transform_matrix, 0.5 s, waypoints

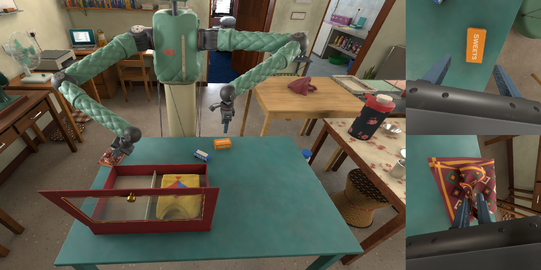R 704 -339 22, -7 -64 -77, -8 -76 64, 14. L 624 286 160, 0 0 -100, -100 0 0, 80. Base. Camera 1502 96 813, -77 6 -63, 5 100 3
right matrix: 0.995 -0.076 -0.065 0.704 -0.100 -0.765 -0.637 -0.339 -0.002 0.640 -0.768 0.022; gripper: 0.014
left matrix: -0.003 -1.000 0.003 0.624 -1.000 0.003 -0.002 0.286 0.002 -0.003 -1.000 0.160; gripper: 0.080
base: 0.000 0.000 0.000

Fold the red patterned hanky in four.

right matrix: 0.995 -0.097 -0.025 0.708 -0.100 -0.959 -0.264 -0.301 0.002 0.265 -0.964 0.031
left matrix: -0.002 -1.000 0.004 0.624 -1.000 0.002 -0.001 0.286 0.001 -0.004 -1.000 0.160
base: 0.000 0.000 -0.001
